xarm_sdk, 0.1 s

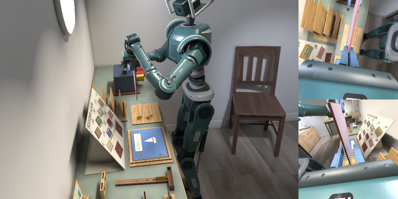R 378 -37 272, -1 99 -17, 100 1 0, 30. L 371 149 357, 0 -50 -87, -100 -1 0, 4. Base. Camera 403 1633 909, -6 -89 -45, -99 9 -5
right.set_servo_cartesian([378.2, -37.0, 272.2, -179.6, -80.5, 90.4])
right.set_gripper_position(228)
left.set_servo_cartesian([371.3, 149.0, 356.7, 179.7, -29.9, -89.4])
left.set_gripper_position(29)
base.move(0.0, 0.0, 0.0)

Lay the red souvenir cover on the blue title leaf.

right.set_servo_cartesian([378.5, -24.5, 270.9, -179.9, -80.3, 90.7])
right.set_gripper_position(0)
left.set_servo_cartesian([371.3, 148.5, 356.9, 179.7, -30.1, -89.4])
left.set_gripper_position(0)
